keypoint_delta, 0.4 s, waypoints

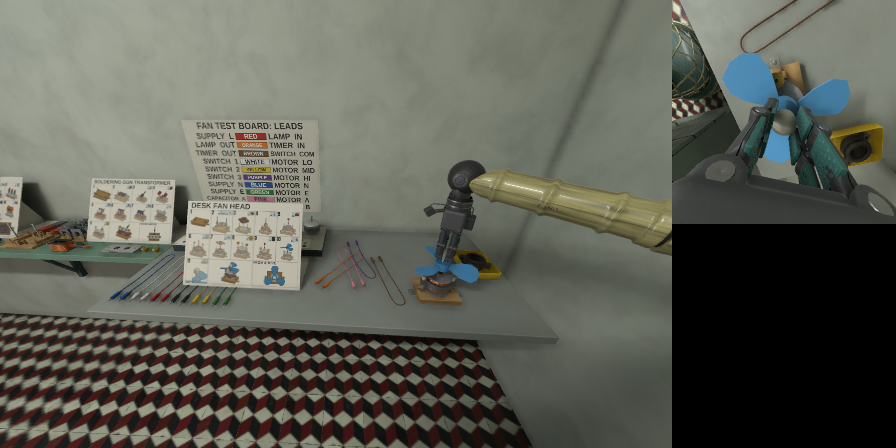R 337 388 574, 0 100 1, 58 -1 81, 26. Base. Camera 560, 0 46 89, 100 0 0

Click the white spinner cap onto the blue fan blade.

R500502501515500521485500479 B500500500
